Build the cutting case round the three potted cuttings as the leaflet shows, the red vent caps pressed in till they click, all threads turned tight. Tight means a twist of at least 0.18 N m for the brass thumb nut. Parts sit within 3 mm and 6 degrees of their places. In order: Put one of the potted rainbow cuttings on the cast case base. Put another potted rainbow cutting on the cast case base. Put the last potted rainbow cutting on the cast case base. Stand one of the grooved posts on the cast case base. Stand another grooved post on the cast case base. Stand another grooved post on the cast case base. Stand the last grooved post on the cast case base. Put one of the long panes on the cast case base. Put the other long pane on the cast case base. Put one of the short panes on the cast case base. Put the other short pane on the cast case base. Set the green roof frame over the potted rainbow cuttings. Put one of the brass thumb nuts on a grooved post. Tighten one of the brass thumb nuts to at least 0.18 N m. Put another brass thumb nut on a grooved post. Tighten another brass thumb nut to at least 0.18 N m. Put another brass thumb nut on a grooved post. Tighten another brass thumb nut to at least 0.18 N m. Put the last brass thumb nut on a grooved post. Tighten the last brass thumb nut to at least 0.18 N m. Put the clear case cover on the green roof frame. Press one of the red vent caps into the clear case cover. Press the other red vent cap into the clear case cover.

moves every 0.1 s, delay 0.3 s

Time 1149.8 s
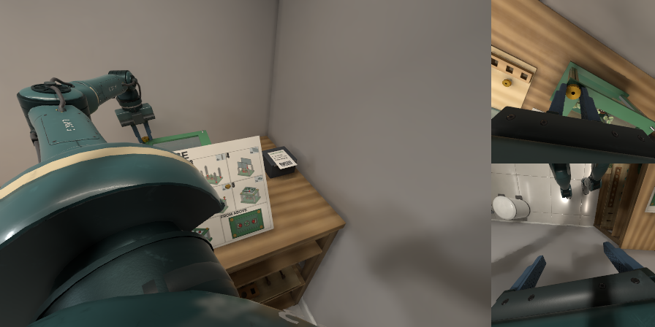C539 R577544250500600500440500580110e603502180 L402597407502600501591498542026e413537332 E553538

L499500500500557501500
L499500500500557501500
L499500500500557501500
L499500501500557501500
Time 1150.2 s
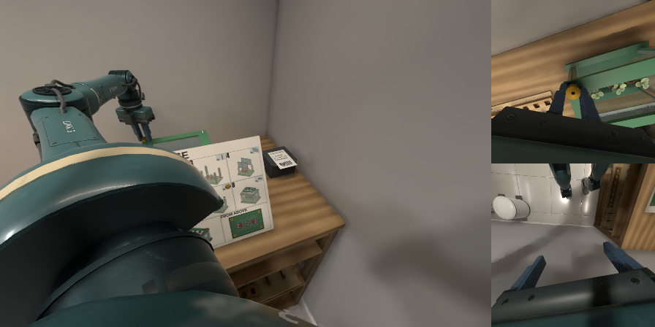C539 R577544250500600500440500580110e603502180 L402597407501600501593499464026e413537332 E553538

L499500501499557501500e502503501
L499500501499557500500
L499500500500557500500
L500500500500557500500
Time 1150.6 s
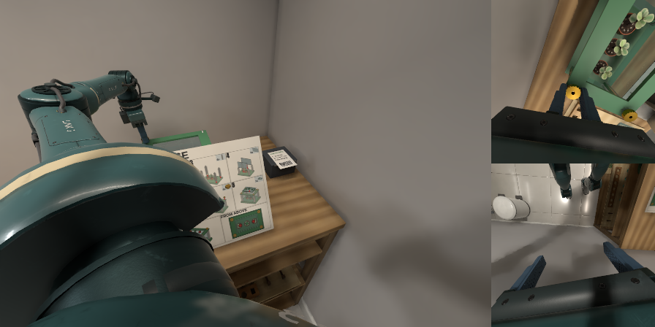C539 R577544250500600500440500580110e603502180 L401597407501600501538500407026e413538333 E553538

L500500500500557501500
L500500500499557501500e501503502
L500500500499557501500
L500500500499553501500
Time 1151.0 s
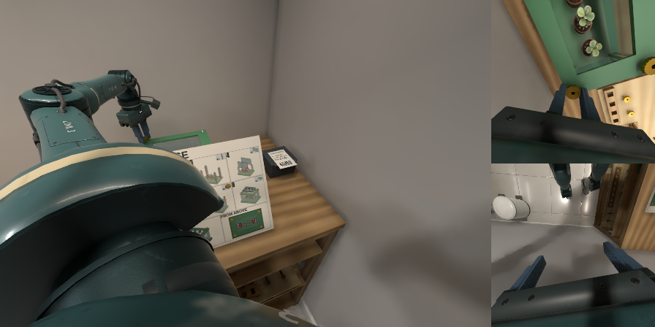C539 R577544250500600500440500580110e603502180 L401596407501600501459502409026e413537332 E553538

L500500500499534501500
L499500500499514501500
hold
hold
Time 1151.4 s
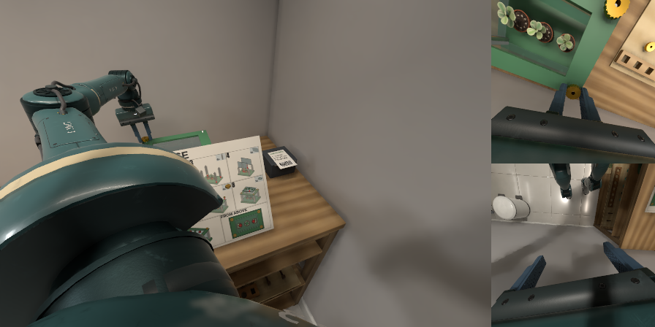C539 R577544250500600500440500580110e603502180 L401597407501600501407502463026e413538333 E553538

L499500500500500501510
hold
hold
hold
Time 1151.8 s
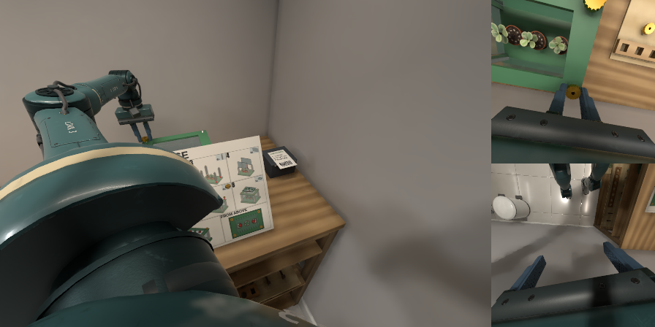C539 R577544250500600500440500580110e603502180 L401597407501600501405502468026e413538333 E553538

L501500500500496500500
L500500500500477500500
L500500499500457500500
L500500499500446499500e499502500
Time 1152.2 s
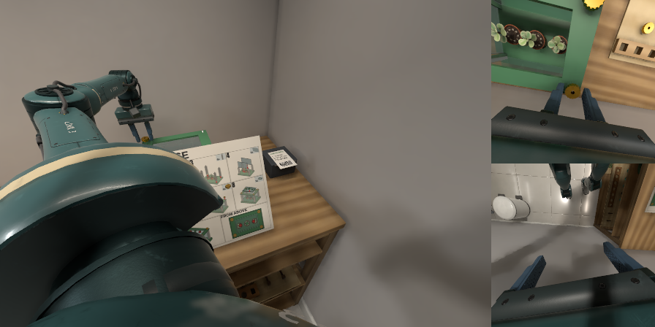C539 R577544250500600500440500580110e603502180 L401597407501600501405501467036e413538333 E553538

L500500500501443499500
L500500500500443500500
L500500499500443500500
L500500500500443500500
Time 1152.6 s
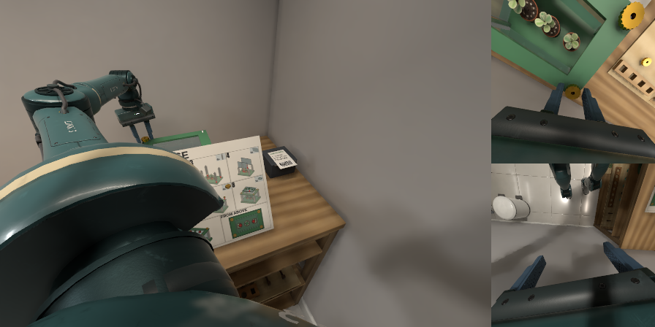C539 R577544250500600500440500580110e603502180 L401597407501600501441501419036e413539333 E553538

L500500500500443500500
L501500500500443500500
L500500500501443500500e498500498
L500500500501443500500
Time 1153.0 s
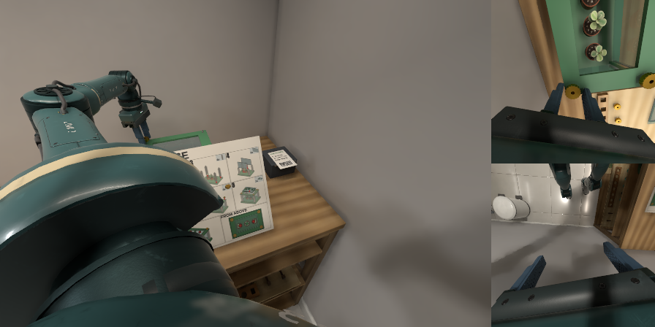C539 R577544250500600500440500580110e603502180 L401597407501600500518500402036e414538333 E553538

L500500500501443500500
L500500500500443500500
L500500500500444500500e500502500
L501500500500444500500
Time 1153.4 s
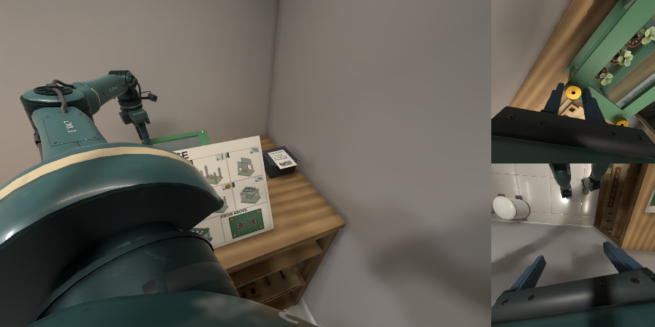C539 R578544250500600500440500580110e603502180 L401597407501600501584500446036e413537333 E553538

L501500500500443500500
L500500500500443500500
L500500500501443500500
L500500500501443500500
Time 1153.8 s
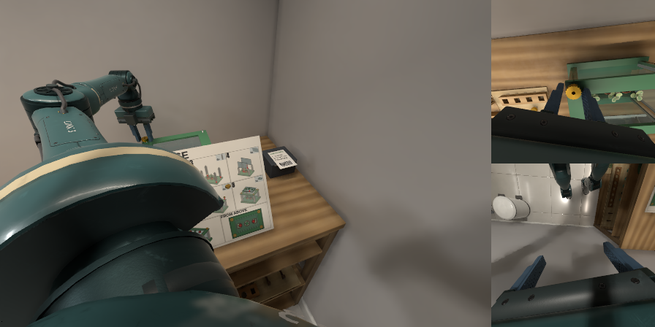C539 R577544250500600500440500580110e603502180 L401597407501600500597499523036e413537333 E553538

L500500500500443500500
L501500500500443500500e500503501
L501500500500443500500
L500500500501443499500
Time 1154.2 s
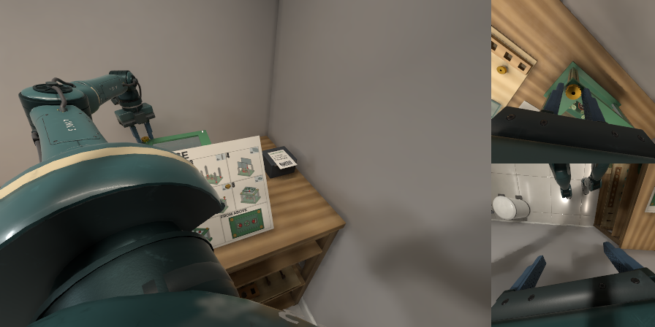C539 R577544250500600500440500580110e603502180 L401597407501600501550499587036e413536333 E553538

L499500500500443500500
L500500500500443500500
L500501501500444500500
L499500501500444500500
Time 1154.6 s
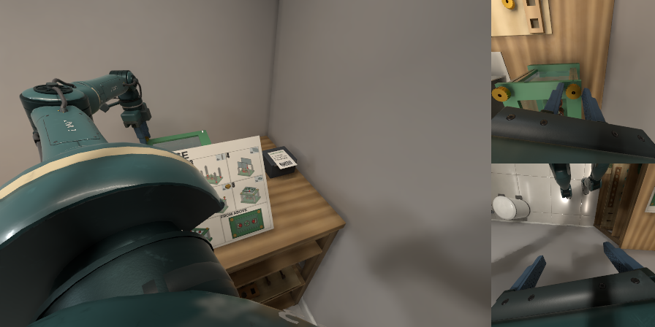C539 R577544250500600500440500580110e603502180 L401597407501600501471499596036e413537333 E553538

L500500500500447500500
L500500500500465500500
hold
L500500500
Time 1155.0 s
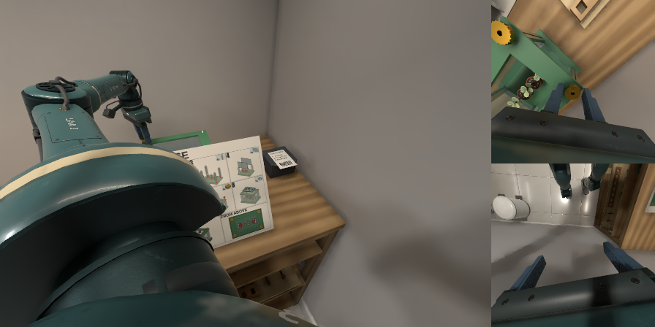C539 R577544250500600500440500580110e603502180 L401597407501600500411500546036e414536333 E553538

L500500500500500500465
hold
hold
hold
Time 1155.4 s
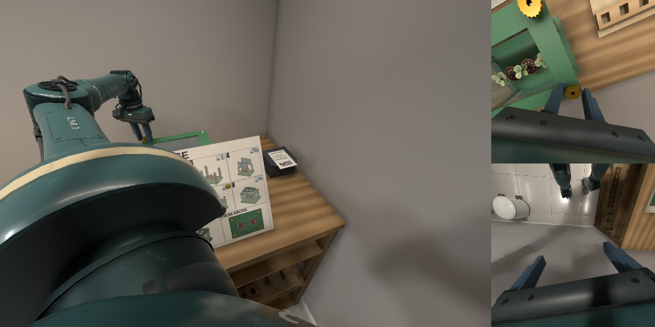C539 R577544250500600500440500580110e603502180 L401597407501600500403501526036e414536333 E553538

L500500500500504500500
L500500500500523500500e498504497
L500500500500543500500
L500500500500554500500
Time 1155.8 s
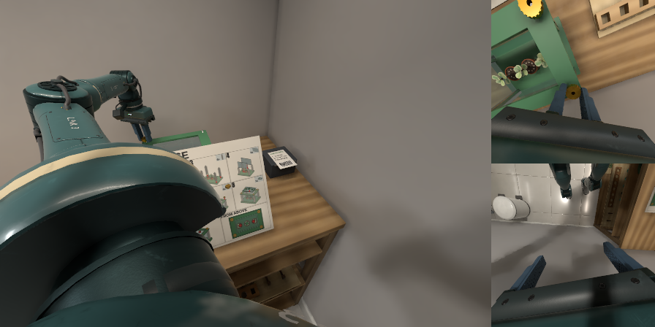C539 R577544250500600500440500580110e603502180 L401597407501600500403501526026e414536333 E553538

L500500499500557500500
L500500499499557500500
L500500499499557500500
L500500499499557500500
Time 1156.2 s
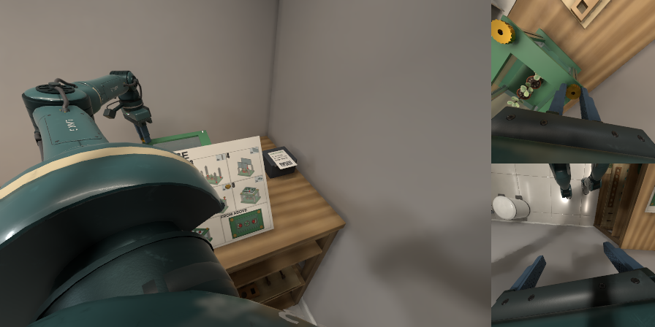C539 R577544250500600500440500580110e603502180 L402597407501600501435500576026e413537333 E553538

L500500499499557500500
L500500499499557501500e500503501
L500500499499557501500
L499500499499557501500
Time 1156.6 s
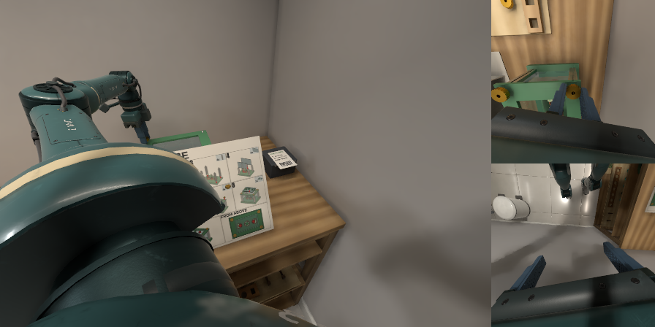C539 R577545250500600500440500580110e603502180 L402597407501600501511498599026e413536332 E553538

L499500499499557501500
L499500499499557501500
L499500499499557501500
L499500499499557501500e500504500
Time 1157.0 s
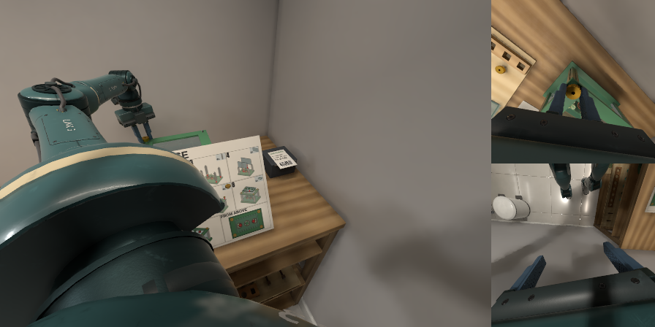C539 R577544250500600500440500580110e603502180 L402597407502600501580498560026e413537332 E553538

L499500499500557501500
L499500500500557501500
L499500500500557501500
L499500500500556501500
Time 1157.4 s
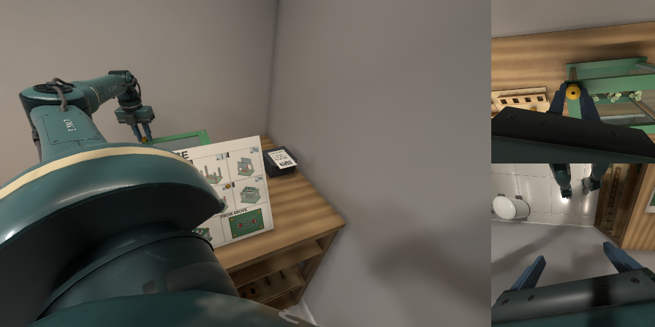C539 R577544250500600500440500580110e603502180 L401597407502600501599498483026e413538332 E553538

L499500501500556501500
L499500501500557501500
L499500501500557501500e500504501
L499500500500557501500
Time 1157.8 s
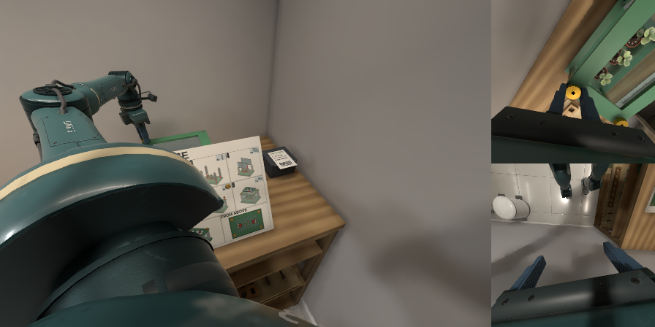C539 R577544250500600500440500580110e603502180 L401597407501600501547500412026e413538333 E553538

L500500500500557501500
L500500500499557501500
L500500500499557501500
L500500500499557501500
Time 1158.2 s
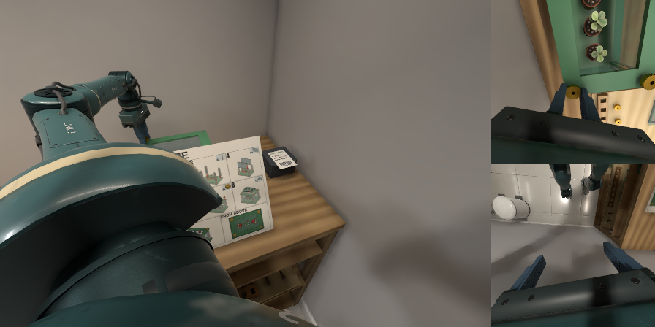C539 R577544250500600500440500580110e603502180 L401597407501600501478501402026e413538332 E553538

L499500500499553500500
L499500500499534501500
L500500500499514501500
hold
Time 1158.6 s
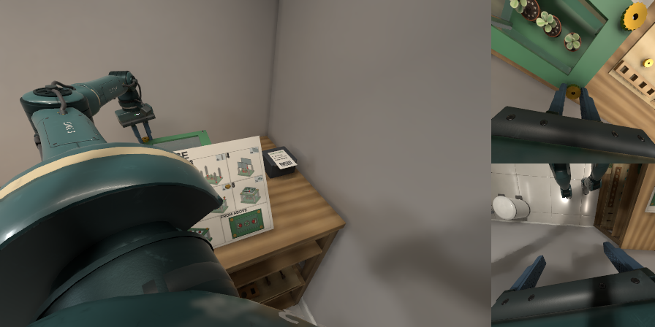C539 R577544250500600500440500580110e603502180 L401597407501600501414502448026e413538333 E553538

hold
L499500500500500501510
hold
hold
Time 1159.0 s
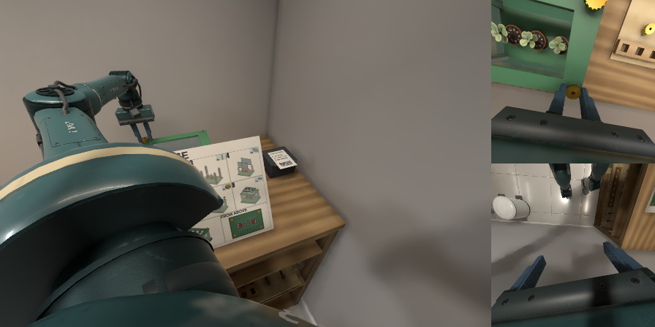C539 R577544250500600500440500580110e603502180 L402597407501600501405502468026e413538333 E553538

hold
hold
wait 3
L501500500500496500500
L500500500500477500500e500502500
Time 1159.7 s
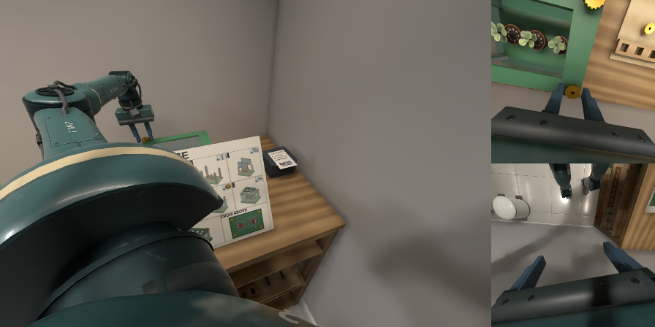C539 R577544250500600500440500580110e603502180 L401597407501600501405501467036e413538333 E553538

L500500499500457500500
L500500499500446500500
L500500500500444500500
L500500500501443500500
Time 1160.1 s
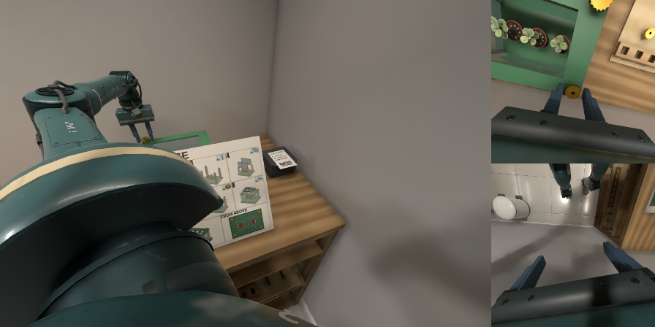C539 R578544250500600500440500580110e603502180 L401597407501600501414501448036e413538333 E553538

L500500500501443500500e498502499
L499500499501443499500
L500500500500443499500
L500500499500443500500
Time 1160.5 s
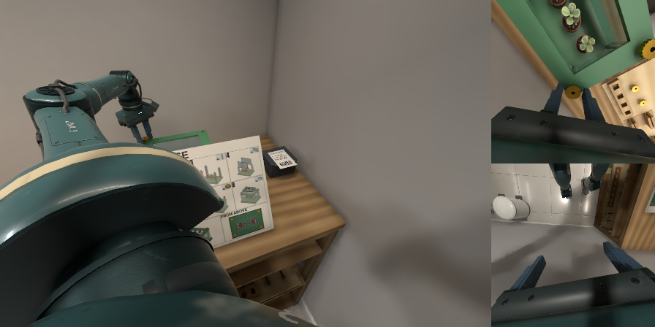C539 R577544250500600500440500580110e603502180 L401597407500600501478501403036e413538333 E553538

L501500500500443500500
L500500500500443500500
L500500500500443500500
L501500500501443500500e497502498
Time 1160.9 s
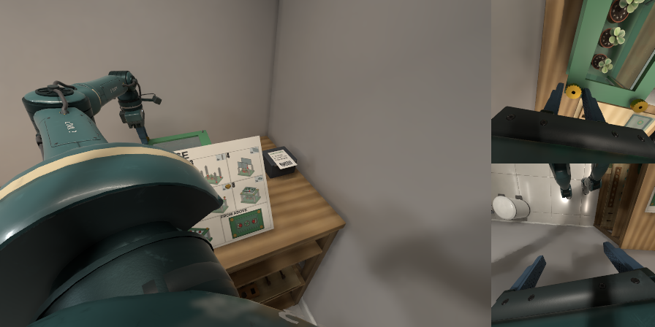C539 R577544250500600500440500580110e603502180 L401597407501600501556500417036e413538333 E553538

L501500500501443500500
L501500500500444500500
L500500500500444500500
L500500500500443500500
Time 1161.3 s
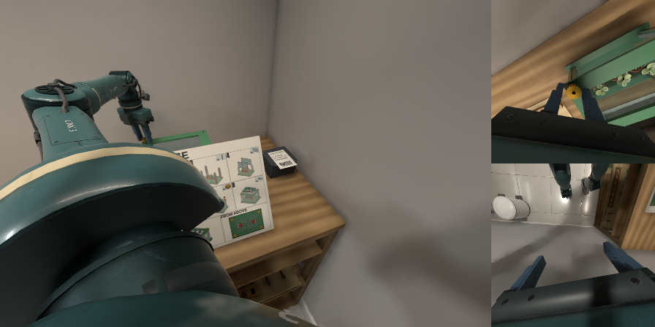C539 R577545250500600500440500580110e603502180 L401597407501600501599499483036e413538332 E553538

L500500500500443500500
L500500500500443500500
L501500501501443500500
L500500500501443500500
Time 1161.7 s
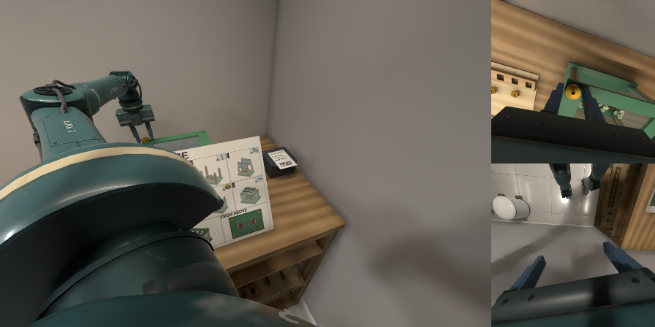C539 R577545250500600500440500580110e603502180 L401597407501600500580499560036e413537333 E553538

L500500500500443500500e500503499
L500500500500443500500
L500501501500444499500
L499500500500444500500
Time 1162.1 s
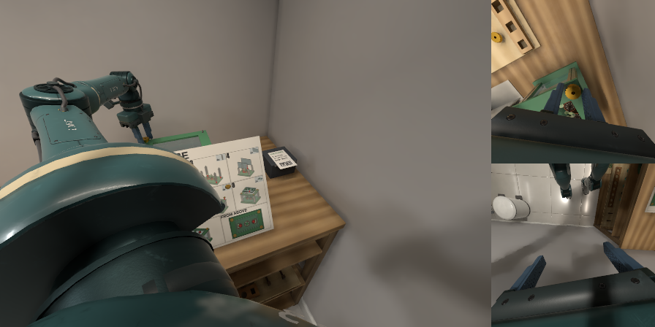C539 R577545250500600500440500580110e603502180 L402597407501600501511499599036e413537333 E553538

L500500500500443500500
L500500500500443500500
L500500500500447500500
L500500500500466500500
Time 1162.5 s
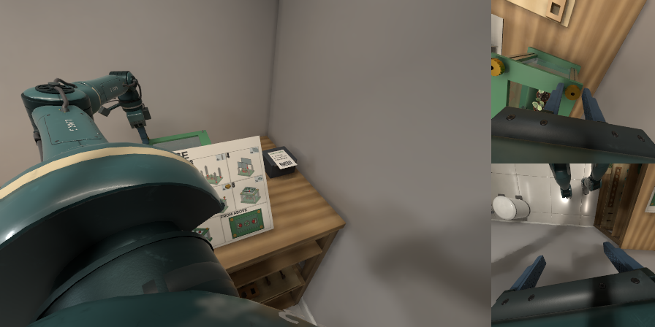C539 R577544250500600500440500580110e603502180 L402597407501600501436500577036e414537333 E553538

L500500500500486500500
hold
L500500500500500500464
hold
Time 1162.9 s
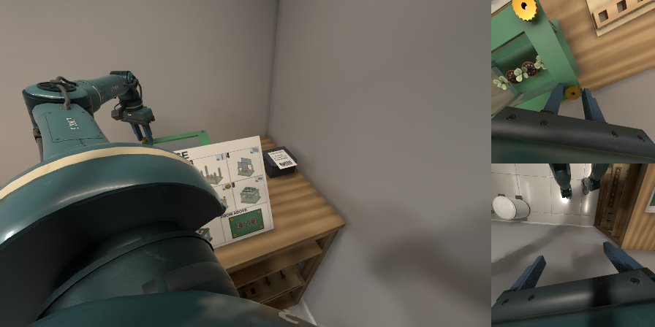C539 R577544250500600500440500580110e603502180 L402597407501600500404501527036e414536333 E553538

hold
hold
L500500500500504500500
L500500500500522500500
